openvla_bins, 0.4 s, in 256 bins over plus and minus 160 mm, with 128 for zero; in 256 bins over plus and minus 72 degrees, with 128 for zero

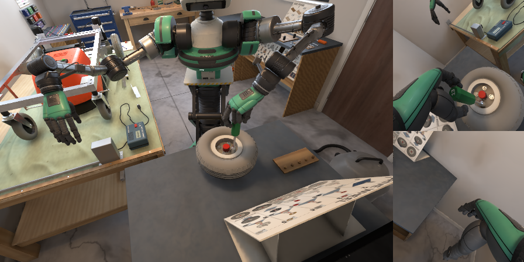R -418 -5 644, 7 72 68, 39 61 -69, 95, tips 15 -8 124, 21 102 126, 4 102 125, -12 103 122, -27 100 104. L 145 -34 650, 8 72 69, 98 -19 9, 39, tips 15 -20 124, 23 -74 126, 6 -74 126, -10 -40 64, -22 -39 58. Base. Camera 690, -7 -72 -69

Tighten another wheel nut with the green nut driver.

128 128 128 128 128 128 253 128 128 128 128 128 128 128 128 128 128 128 128 128 128 128 127 128 129 124 81 84 105 128 128 128 128 128 128 128 128 128 128 128 129 128 128 130 128 128 128
